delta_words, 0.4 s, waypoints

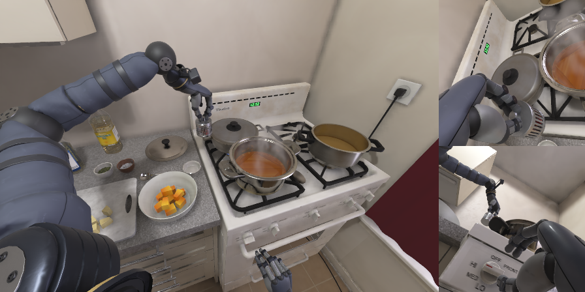R 136 652 220, -47 -1 88, 2 -100 0, 35, tips 15 22 125, 23 72 125, 6 72 125, -10 40 66, -21 39 60. L -59 279 520, 0 100 0, -69 0 -73, 6, tips 15 -40 124, 23 -60 124, 6 -63 125, -10 -43 56, -22 -42 51. Base. Head 32 38. Camera 1474, 0 61 79, 100 0 0

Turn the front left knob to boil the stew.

R right 0 tipright 1 close 1t500499500i500500500m500500500r500500500l500500500 L right 0 close 6t504481492i499510497m500510495r500500500l501501501 B500500500
